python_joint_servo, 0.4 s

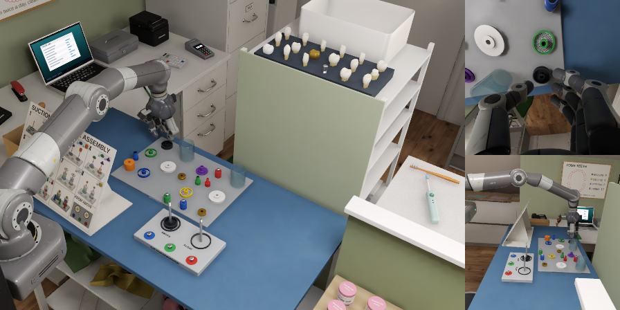R joints -5 73 -3 38 -21 75 -84, 848 40 74, 10 -5 -99, 39 92 0, 34, tips 0 -30 176, 30 27 178, 0 27 178, -30 27 178. Torso joints 871. Base. Camera -502 -842 1274, 71 31 -63, 44 -90 4
arm.servo_j([-0.088, 1.269, -0.058, 0.670, -0.362, 1.304, -1.462])
arm.gripper.move(0.034)
arm.move_thumb(0.000, -0.030, 0.176)
arm.move_index(0.030, 0.027, 0.178)
arm.move_middle(0.000, 0.027, 0.178)
arm.move_ring(-0.030, 0.027, 0.178)
torso.move(0.871)
base.move(0.000, 0.000, 0.000)

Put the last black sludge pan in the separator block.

arm.servo_j([-0.084, 1.316, -0.051, 0.660, -0.352, 1.254, -1.442])
arm.move_index(0.030, 0.028, 0.178)
arm.move_middle(0.000, 0.028, 0.178)
arm.move_ring(-0.030, 0.028, 0.178)
